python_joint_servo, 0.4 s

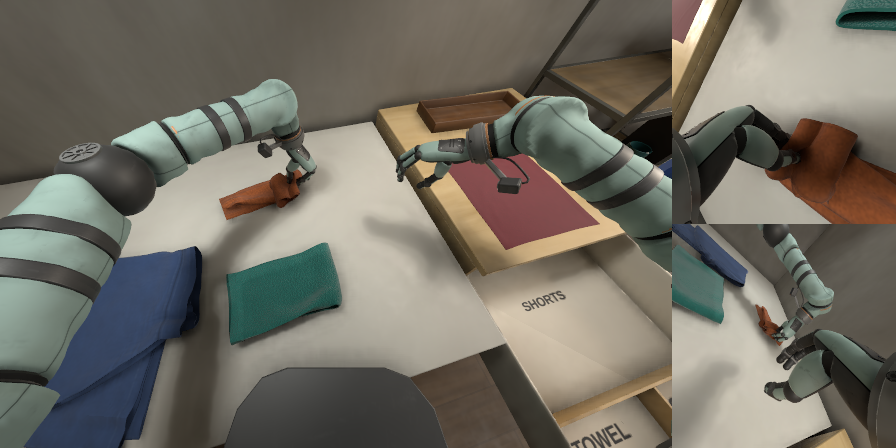R joints 58 67 -31 107 121 -66 -11, 537 -157 892, 9 25 -96, 31 91 27, 30, tips 12 18 104, 18 61 105, 3 61 105. L joints 94 35 -72 59 121 -94 -19, 627 107 791, 0 46 -89, -1 89 46, 3, tips 13 -27 105, 18 -43 106, 4 -42 107. Torso joints 140. Base. Head 0 42. Camera 214 -1 1233, 54 0 -84, 0 -100 0
right.servo_j([1.014, 1.164, -0.541, 1.872, 2.108, -1.158, -0.199])
right.gripper.move(0.030)
right.move_thumb(0.012, 0.018, 0.104)
right.move_index(0.018, 0.061, 0.105)
right.move_middle(0.003, 0.061, 0.105)
left.servo_j([1.636, 0.611, -1.262, 1.034, 2.105, -1.635, -0.331])
left.gripper.move(0.003)
left.move_thumb(0.013, -0.027, 0.105)
left.move_index(0.018, -0.043, 0.106)
left.move_middle(0.004, -0.042, 0.107)
torso.move(0.140)
base.move(0.000, 0.000, 0.000)
head.move(-0.001, 0.732)

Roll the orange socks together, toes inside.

left.servo_j([1.587, 0.721, -1.178, 1.139, 2.145, -1.558, -0.350])
left.gripper.move(0.000)
left.move_thumb(0.017, -0.062, 0.089)
left.move_index(0.015, -0.022, 0.095)
left.move_middle(0.004, -0.028, 0.099)
